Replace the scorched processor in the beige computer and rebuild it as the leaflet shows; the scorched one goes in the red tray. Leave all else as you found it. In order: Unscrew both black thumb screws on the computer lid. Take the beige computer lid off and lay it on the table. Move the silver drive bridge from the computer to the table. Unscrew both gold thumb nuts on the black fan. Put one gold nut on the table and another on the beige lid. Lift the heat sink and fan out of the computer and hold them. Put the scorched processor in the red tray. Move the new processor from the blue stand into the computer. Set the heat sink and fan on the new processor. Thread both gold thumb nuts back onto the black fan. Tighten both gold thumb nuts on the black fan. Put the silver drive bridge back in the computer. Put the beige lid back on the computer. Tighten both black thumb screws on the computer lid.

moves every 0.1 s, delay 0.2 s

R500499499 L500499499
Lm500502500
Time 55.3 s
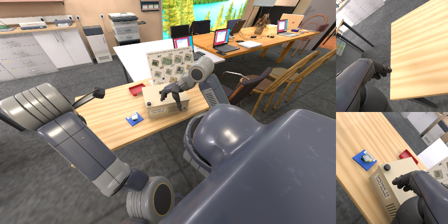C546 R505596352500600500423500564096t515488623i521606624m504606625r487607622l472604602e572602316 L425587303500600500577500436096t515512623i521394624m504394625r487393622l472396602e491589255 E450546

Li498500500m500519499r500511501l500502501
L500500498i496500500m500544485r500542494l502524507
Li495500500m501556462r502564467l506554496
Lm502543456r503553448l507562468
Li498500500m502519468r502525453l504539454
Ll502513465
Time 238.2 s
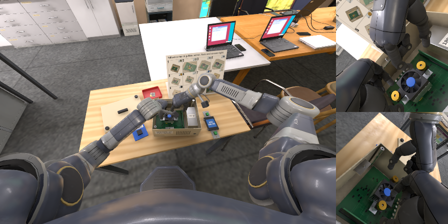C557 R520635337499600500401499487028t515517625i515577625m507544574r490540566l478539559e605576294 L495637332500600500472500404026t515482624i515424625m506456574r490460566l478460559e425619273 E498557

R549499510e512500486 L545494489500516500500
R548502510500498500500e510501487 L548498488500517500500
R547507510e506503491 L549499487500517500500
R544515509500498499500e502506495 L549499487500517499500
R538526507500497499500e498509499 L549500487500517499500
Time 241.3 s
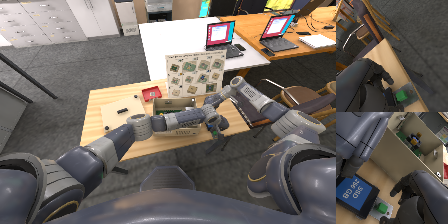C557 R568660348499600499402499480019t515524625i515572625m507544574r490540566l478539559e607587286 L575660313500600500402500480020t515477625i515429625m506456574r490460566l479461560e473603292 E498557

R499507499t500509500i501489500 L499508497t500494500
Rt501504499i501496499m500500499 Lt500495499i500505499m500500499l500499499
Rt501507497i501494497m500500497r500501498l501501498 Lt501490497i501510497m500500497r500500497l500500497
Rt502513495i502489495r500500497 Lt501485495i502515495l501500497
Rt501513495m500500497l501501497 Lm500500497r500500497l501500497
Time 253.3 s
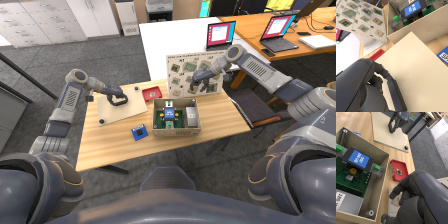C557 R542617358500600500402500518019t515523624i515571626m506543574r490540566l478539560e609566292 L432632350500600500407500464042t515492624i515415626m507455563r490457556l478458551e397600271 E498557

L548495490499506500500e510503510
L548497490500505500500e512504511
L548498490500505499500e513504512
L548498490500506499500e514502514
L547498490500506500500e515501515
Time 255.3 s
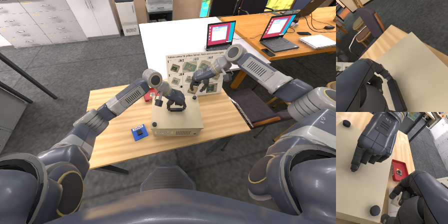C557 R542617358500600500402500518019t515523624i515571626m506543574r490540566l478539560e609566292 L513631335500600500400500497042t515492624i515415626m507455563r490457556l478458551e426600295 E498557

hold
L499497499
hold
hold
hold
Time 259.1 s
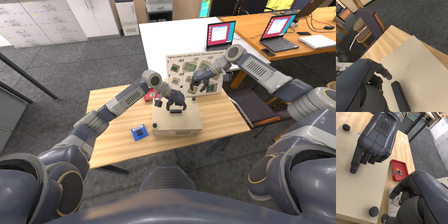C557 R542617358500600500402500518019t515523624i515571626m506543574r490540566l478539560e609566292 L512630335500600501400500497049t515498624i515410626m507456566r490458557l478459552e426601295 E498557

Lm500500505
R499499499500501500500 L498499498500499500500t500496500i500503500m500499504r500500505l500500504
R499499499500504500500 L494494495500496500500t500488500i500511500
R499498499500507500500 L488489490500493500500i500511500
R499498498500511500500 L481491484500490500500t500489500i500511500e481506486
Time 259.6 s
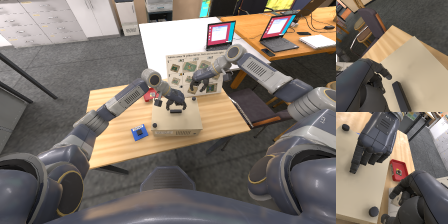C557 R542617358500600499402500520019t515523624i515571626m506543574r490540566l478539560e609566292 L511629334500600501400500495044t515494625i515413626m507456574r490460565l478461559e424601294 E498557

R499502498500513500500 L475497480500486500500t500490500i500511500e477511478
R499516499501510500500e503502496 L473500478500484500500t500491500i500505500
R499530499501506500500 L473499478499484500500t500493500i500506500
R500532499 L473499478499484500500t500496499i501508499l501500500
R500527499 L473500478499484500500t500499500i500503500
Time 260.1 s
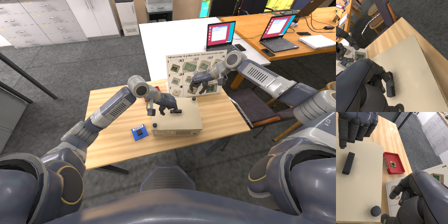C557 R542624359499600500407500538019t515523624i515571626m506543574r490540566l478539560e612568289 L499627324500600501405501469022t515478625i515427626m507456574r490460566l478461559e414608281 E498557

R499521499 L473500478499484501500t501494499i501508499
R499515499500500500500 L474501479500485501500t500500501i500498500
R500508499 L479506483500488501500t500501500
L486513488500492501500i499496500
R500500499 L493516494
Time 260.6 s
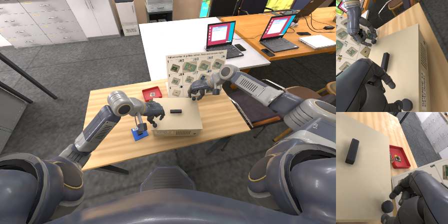C557 R542634359499600500408499538019t515523624i515571626m506543574r490540566l478539560e610575288 L485628313500600500418500443017t515476625i516432625m507456574r490460566l479461559e410617261 E498557

L498516498500499500500
L500511499
hold
hold
hold
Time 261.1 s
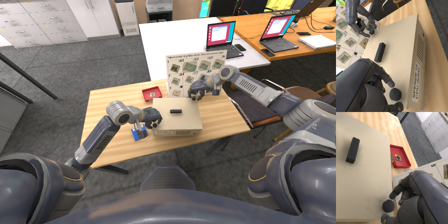C557 R542635359499600500408499538019t515523624i515571626m506543574r490540566l478539560e610575288 L483635312500600500420500440019t515477624i515430625m507456574r490460566l479461559e412621252 E498557

R504498497e502496499 L495499496e495497498
R509498496 L491499492e494498492
R513499501 L494499486e498501487
R515499506 L498499481e501503485
R518500503i501494499 L494500482i501508499e499501483
R516500495i501492499 L488500487i501510499
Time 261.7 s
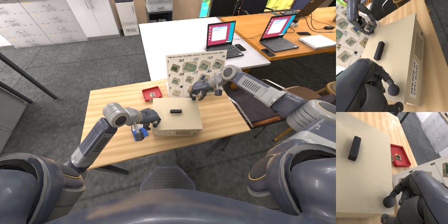C557 R546634359499600500407499538022t515523624i514576626m506543574r490540566l478539560e612574287 L482634308500600501420501440023t515477624i514423626m507456574r490460566l479461559e410621247 E498557

R508499486i501492498 L484500497i501509499
R499499482i501493499 L484500507i500505500
R490500483 L490500515i500500501
R485500488 L497500518i500498500
R483500496i500502500 L505501516i499495500
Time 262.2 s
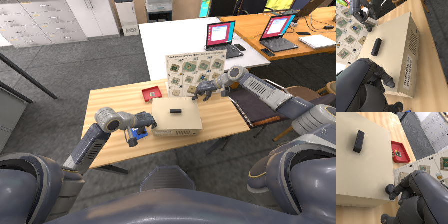C557 R550634355499600500408499538017t515523624i515567624m506543574r490540566l478539560e615575282 L475634307500600501420500440017t515477624i516434625m507456574r490460566l479461559e407620244 E498557

R484500504e493496512 L512501510i499492501
R492499511i499505501 L515500500i499490502
R501499514i499505501 L515500490i499491502
R511499514i499504501 L513500481i500495500
R517499511 L506499477i501501500
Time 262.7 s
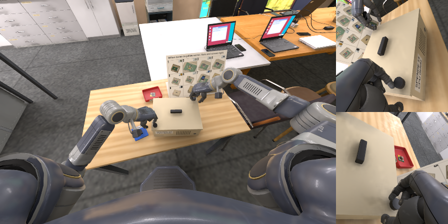C557 R544634356499600499407500538020t515523624i516571625m506543574r490540566l478539560e613574286 L480635311500600501420500440022t515477624i514425626m507456574r490460566l479461559e410620250 E498557

R518500504 L496499480i501505499
R516500495i500493499 L488500486i501508499
R509500487i500492499 L485500497i501508499
R500500481i501491499e508498489 L484500507i500508499
R490500481 L487500516i499505500
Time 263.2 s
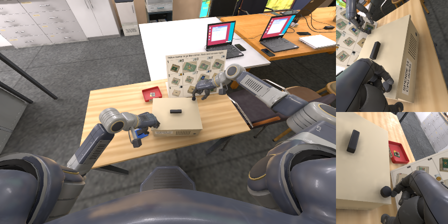C557 R550634359499600500408499538021t515523624i514574626m506543574r490540566l478539560e613575284 L479634304500600501420500440021t515477624i516426625m507456574r490460566l479461559e408620242 E498557

R484499486 L494500520
R483500496 L504501517i498497501
R484500504i500503501 L512500511i498494501
R493500510i500504501 L515500501i499492501
R502499514i499505501 L515500490i499492501
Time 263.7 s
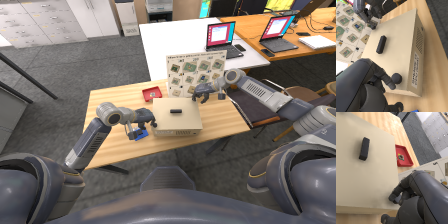C557 R545635353499600500407500538017t515523624i516565625m506543574r490540566l479539560e614575284 L477635312500600500420500440016t515477624i515437624m507456574r490460566l479461559e409619250 E498557

R510499515 L513500480i499494501
R517500512i499500500e498498504 L507500476499501500500
R519500503 L497500480i501506500
R517499494i500495499 L488500486i502509499
R509499486i500493499 L484500497i502510499
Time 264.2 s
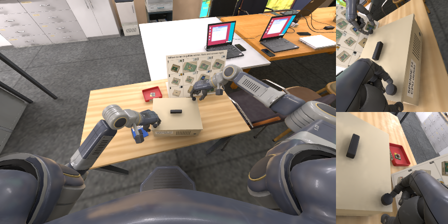C557 R547634360499600500408499538022t515523624i514575626m506543574r490540566l478539560e612574286 L481634306500600500420500440023t515477624i513421626m507456574r490460566l479461559e410621245 E498557

R499499482i501493499 L483500507i501509499
R490500482 L487500516i499506499
R484500486 L495500519i499501500
R483501495 L504501516i499497500
R483500504i500504501e493496512 L512500511i499494501
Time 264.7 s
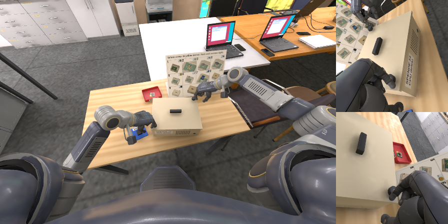C557 R549634354499600500408499538017t515523624i515565625m506543574r490540566l479539560e615575282 L475634309500600500420500440016t515477624i516436624m507456574r490460566l479461559e407619246 E498557

R487500513 L520500503i499492501
R491500517i499504500 L523501496i499491501
R496499511 L517501494i500494501
Li500498500
Li500501500
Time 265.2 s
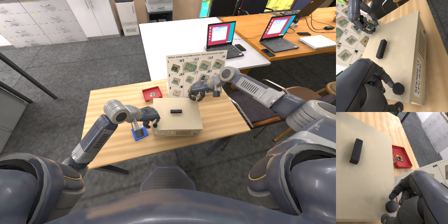C557 R541635358499600499408500538019t515523624i515570625m506543574r490540566l478539560e610574288 L483635312500600499420500440019t515477624i515429625m507456574r490460566l479461559e410620253 E498557

hold
R499500499i500499500
hold
hold
R499500499 L500500499
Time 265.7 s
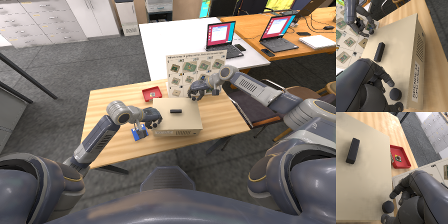C557 R541635359499600500408499538019t515523624i515571625m506543574r490540566l479539560e610574289 L483635312500600500420500440020t515477624i515429625m507456574r490460566l479461559e411620253 E498557

hold
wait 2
R506499497 L495499496
R512499496 L491499491
R514499501 L495499485
R516499506i500498500 L498500481
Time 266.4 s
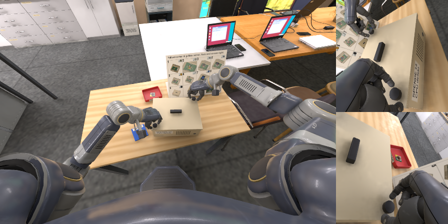C557 R543635358499600500408499538019t515523624i515571625m506543574r490540566l479539560e611575287 L482635311500600500420500440020t515477624i515429625m507456574r490460566l479461559e410620250 E498557

R518500503i500494500 L494500482i501508499
R516500494i501492499e506498493 L488500488i501509499
R508500486i501492499 L484500498i501509499
R498499483i501494499 L484500507i500504500
R489500484 L489500515
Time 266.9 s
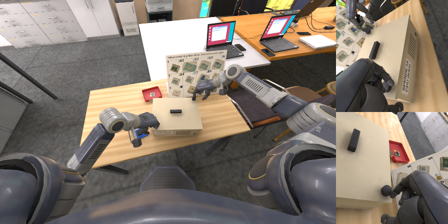C557 R551635358499600500408499538019t515523624i514571625m506543574r490540566l479539560e614575283 L478635304500600500420500441019t515477624i516430625m507456574r490460566l479461559e408620242 E498557

R485500488 L496500518i499499500
R483500496i500503501 L505501516i499496501
R485500504i500504501 L512501510i499494501
R492499511i499505501 L515500500i499491502
R501499514i499505501e492498512 L515500490i499491501
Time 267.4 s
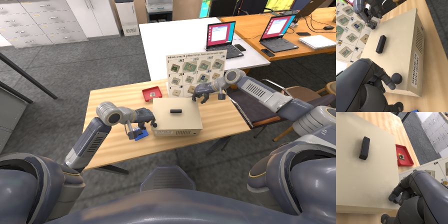C557 R545635353499600500407500538017t515523624i516566625m506543574r490540566l479539560e614575284 L476635312500600500420500440016t515477624i515437624m507456574r490460566l479461559e408619250 E498557

R511499515 L512500481i500494501
R517500512i499500500 L506500477
R518500503 L497500480i502506500
R516499494i500494499 L488500486i502509499
R509499487i501493499 L484500497i501509499
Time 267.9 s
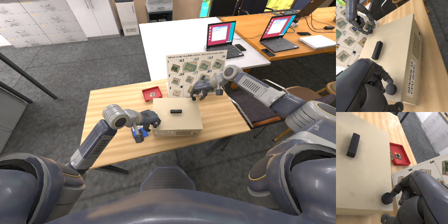C557 R547635360499600500407499538022t515523624i514576626m506543574r490540566l479539560e612575286 L481635306500600500420500440023t515477624i514422626m507456574r490460566l479461559e410621244 E498557

R500499482i501493499 L484499507i500507499
R490500482i501495499e505497494 L488500515i499504499
R483500486i501499500 L495500519i498499500
R482500495 L503501517
R485500504i500504501 L511501512i498493501
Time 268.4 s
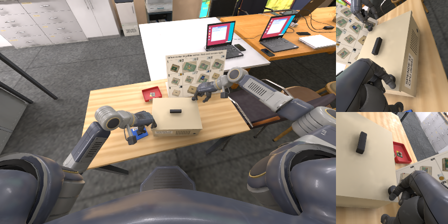C557 R548635354499600500408499538017t515523624i515566624m506543574r490540566l479539560e615575283 L475635309500600500420500441016t515477624i517437624m507456574r490460566l479461559e407619246 E498557

R493500511 L516501501i498491501
R501499514i499503500 L516500490i499491501
R511499514i498503500 L512499480i499494501
R517500511 L506500477e500502486
R519500503i499496500 L497500480i501506500
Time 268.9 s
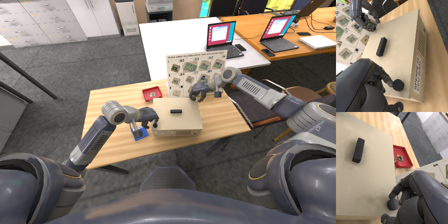C557 R544635357499600499407499538020t515523624i516573626m506543574r490540566l479539560e612575286 L481635310500600500420500440022t515477624i514424625m507456574r490460566l479461559e410620248 E498557

R516499494i500494500 L488500486i502509500
R508499487i501493500e508497490 L484500497i502510499
R499499483i501494499 L483500507i501509499
R490500482 L487500516i499506499
R484500487 L494500519
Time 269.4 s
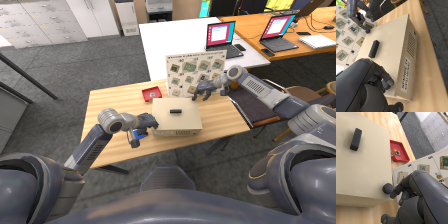C557 R551635357499600500408499539019t515523624i514569626m506543574r490540566l479539560e614575283 L477635305500600500419500441019t515477624i517430625m507456574r490460566l479461559e406619243 E498557

R483501496 L504501517i498497501
R484500504i500504501 L512501511i499495501
R493499511i500505501 L516500501i499492501
R502499515i499505501 L516500490i499492501
R510499515e495497508 L514500481i500494501
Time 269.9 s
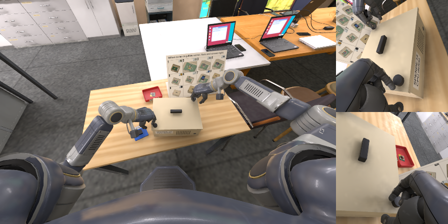C557 R544635354499600499407500538018t515523624i516567625m506543574r490540566l479539560e613575285 L478635313500600500420500440016t515477624i515435625m507456574r490460566l479461559e408619250 E498557

R516500511e497498505 L512500480
R519499503 L518500495i501505500
R517500494i500494499 L523500511i501505499
R510500487i501492499 L510500515
R501500482i502492499 L493499513
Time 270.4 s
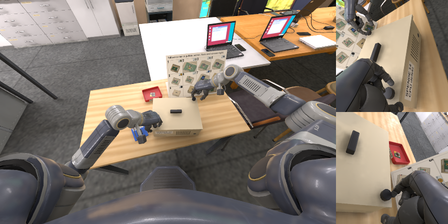C557 R549635360499600500408499538022t515523624i514576626m506543574r490540566l479539560e613575285 L486636310500600500420500440021t515477624i515427626m507456574r490460566l479461559e413621254 E498557

R490499481 L487499515t498498500
R482499486i501498500 L488499515t494496500
R478501505i500501500e491497515 L491500502t493492499
R477501521i499502501e483496526 L495501486t495491499
R486500519i498508502 L498500486
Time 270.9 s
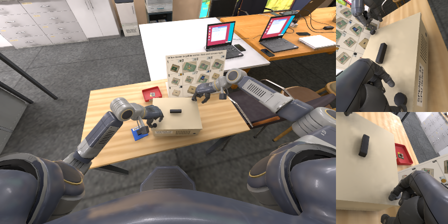C557 R546635354499600500407499538017t515523624i516565624m506543574r490540566l479539560e613575285 L484635317500600500420500440023t516481625i515429625m507456574r490460566l479461559e411619257 E498557

Ri498508502 L500500494t500499500
Ri499504500 Lt502502500
L500499498
Ri500500499
hold
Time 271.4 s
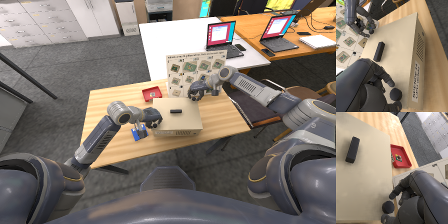C557 R541635359499600499407499538019t515523624i515571626m506543574r490540566l479539560e610575288 L484636312500600500420500440018t514475624i515429625m507456574r490460566l479461559e411620252 E498557

R500499500 L499500499
hold
R500498499
L499499498
hold
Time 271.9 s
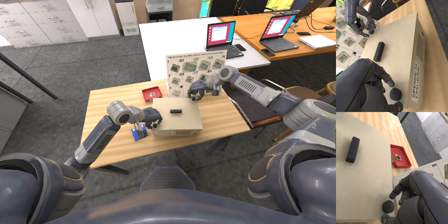C557 R541635359499600500408499538019t515523624i515570625m506543574r490540566l479539560e610574288 L483635312500600500420500440019t515477624i515429625m507456574r490460566l479461559e411620252 E498557

hold
R505500497 L500500499
R511500495 L500501499
R514499500 L500500499
R516499506i500497500
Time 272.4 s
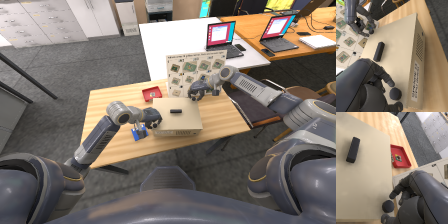C557 R543635358499600500407499538020t515523624i515571625m506543574r490540566l479539560e612575287 L483635312500600500420500440019t515477624i515429625m507456574r490460566l479461559e411620252 E498557

R518500504i500493500
R516500495i500491500
R509500486i501490499
R500500481i501492499e507497491
R490500482
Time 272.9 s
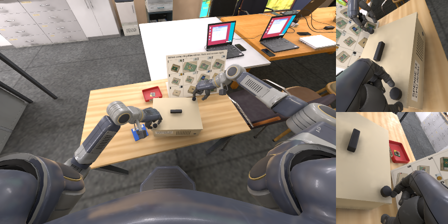C557 R551635358499600500408499538020t515523624i514572626m506543574r490540566l479539560e614576283 L483635312500600500420500440019t515477624i515429625m507456574r490460566l479461559e411620252 E498557

R485499488i501500500
R483500496i500503500
R484500504i499504500
R491500511i499505501
R499499515i499505501
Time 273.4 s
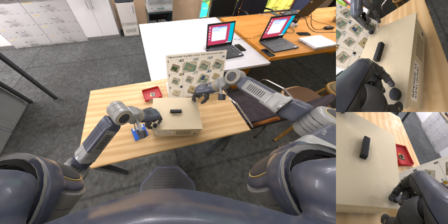C557 R545635353499600500407499538017t515523624i516567625m506543574r490540566l479539560e614575284 L483636312500600500420500440019t515477624i515429625m507456574r490460566l479461559e411620252 E498557

R508499517i498505501
R510500517
R495500516i499497500e489497515
R478500512i500497499e485496519
R479499499
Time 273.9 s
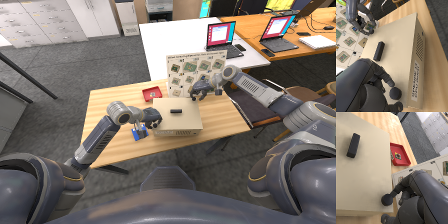C557 R545635361499600499408499538021t515523624i514574626m506543574r490540566l479539560e609575290 L483636312500600500420500440019t515477624i515429625m507456574r490460566l479461559e411620252 E498557

R489499486i500498499
R492499480i500499500
R491499479t506504500
R505499481t507507500
R522499487t504506500e514499482 L498500499
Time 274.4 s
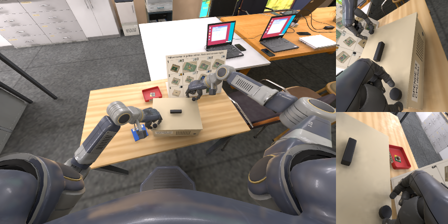C557 R537636358499600500407500538025t512517624i515571625m506543574r490540566l479539560e609575289 L483636312500600500420500440019t515477624i515429625m507456574r490460566l479461559e411620252 E498557

R520500500t500502500 L495499496
R510500512t499500500 L493499492
R507500516t498499500 L497499487
R509500517i500496500 L504500485
R494499516i500494500 L516500497i500507500
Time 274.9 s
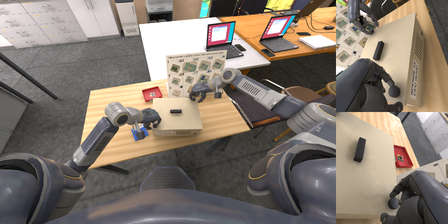C557 R544636358499600500407499538020t516524624i515574626m506543574r490540566l479539560e611576287 L482635310500600500420500440021t515477624i515425626m507456574r490460566l479461559e411621248 E498557

R477498512e484497520 L523500511i500506500
R479499499i500499500e493496510 L510500515i500501500
R490500486e504499496 L492500514
R491499480t502501500e506498494 L487499515
R489499481t506503500e504499496 L489499515t495498500
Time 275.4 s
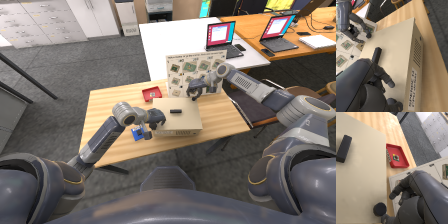C557 R539635362499600500408500538020t511522624i515570626m506543574r490540566l479539560e608574291 L487635312500600499420499441019t518478624i515431625m507456574r490460566l479461559e413621255 E498557

R500499493t507506500e503501496 L492500501t494493499
R515500505t504506500 L495501485t496493499
R515500505t500502500 L498500485t500497500
Lt501500500
Rt498499500 L500499498
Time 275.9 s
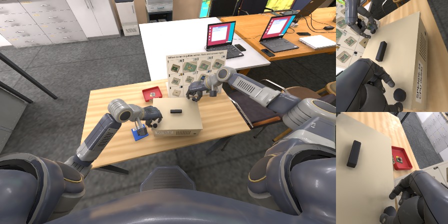C557 R541636358499600500408500538018t517524625i515570626m506543574r490540566l479539560e610575288 L484636312500600500420500440018t513476624i515430625m507456574r490460566l479461559e413621251 E498557

Lt501501500
Rt499499500
hold
Rt500505500i500494500 Lt500495500i500505500
R499500500 L500501499
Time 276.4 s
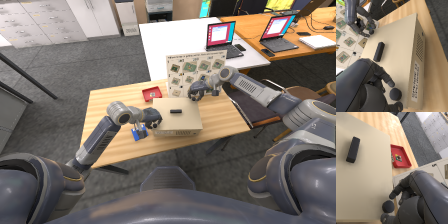C557 R541636359499600500408499538018t515524625i515570626m506543574r490540566l479539560e610575288 L483636312500600500420500440018t515476624i515430625m507456574r490460566l479461559e412621252 E498557

Rt500505500i500494500
Rt499505500i500495500 L499500500t500496500i500505500
Rt500504499i501495499 Lt500496500i500505500
Rt501512496i502487496m500500498r500501498l500501498 Lt500501500i500501500
R500499499500504500500t502521493i504480492m500500497r500500497l501500497 L499499499500504500500t500492498i501509497m500500499r500500499l500500499
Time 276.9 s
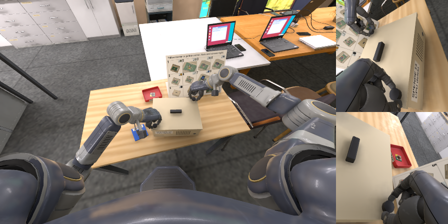C557 R541636359499600500408499538011t515528625i515564626m506543574r490540566l479539560e610575289 L483636312500600500420500440010t515471625i515435626m507456574r490460566l479461559e412621252 E498557

R499499499500511500500t502524491i504477490m500500497l501501497 L499499499500510500500t502483495i503517494m500500497r500500497l500500498
R499499499500516500500t502524492i503477491m500500497r500500497l501501497 L499500499500516500500t502476492i504523491l501500497
R500499498500520500500t503525491m500500497r500500497e506486497 L499499498501520500500m500500497r500500497
R500498498500517500500m500500497l500500498 L500499499501517500500t502477492i504524491m500500497r500500497l501499497
R500498499m500500497r500500497l500500498 L500499499500508499500m500500497
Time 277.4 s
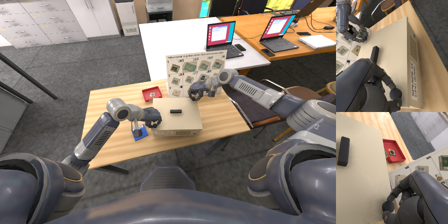C557 R541636359499600499418500558009t514529624i515562625m506543570r490540562l479540555e612572287 L483636312500600500408500460008t516469624i516436625m507456571r490460563l479461557e409618256 E498557

Lm500500497r500500497l500500498
Rt505524492m500500497r500501497l500501498 L500499498500500500500m500500497r500499497l500500498
hold
R500499499500508499500m500500497r500501498l500501498 L500500498500507500500t505477491m500500497r500499497l500499498
R500499499500521499500e501488502 L500500498500520500500
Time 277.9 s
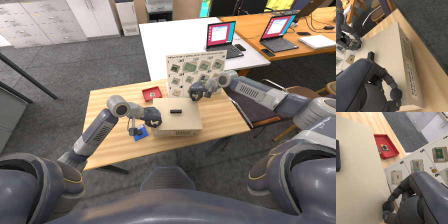C557 R541636359499600499422500563009t515530624i515562625m506544566r490541558l479541553e613570286 L483636312500600500406500466008t514469624i519437626m507456567r490459559l479460553e408617257 E498557

R500499499500525500500e501496500 L500499498500525500500m500500497r500499498
R500499499500515500500m500501498r499501499 L500499499500516500500t506477492m500499498l500499499
R500499499500505500500
Lt506477492r499499499l500499499
hold
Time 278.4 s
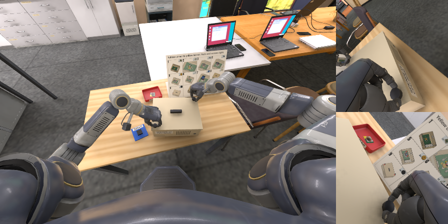C557 R541636359500600499443500582009t515530624i515562625m506544563r490542556l478541551e614567286 L483635312500600500400500494008t515469624i519437626m507455563r490458556l478459551e406612264 E498557

R499499498500504500500e499508499 L499499498500504500500
R499499498500518500500e497519498 L499500498500518500500
R500499498500527500500 L500500498500527500500
R500499499500518500500 L500499498500518500500
hold
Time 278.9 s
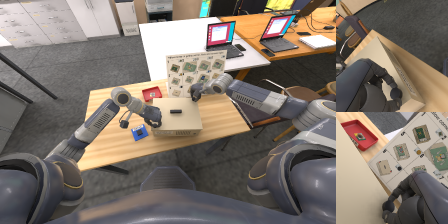C557 R541636359499600499463500593009t515530624i515562625m506545562r490542556l478541551e613573285 L483636312500600500401500516008t517469624i519437626m507455563r490458556l478458551e405609270 E498557

hold
R499499498500515499500 L499500497499516501500
R500499499500529499500 L499500497499529501500
R500499499500521500500 L499499498500521500500t505477491r500499500
R500498499501508500500
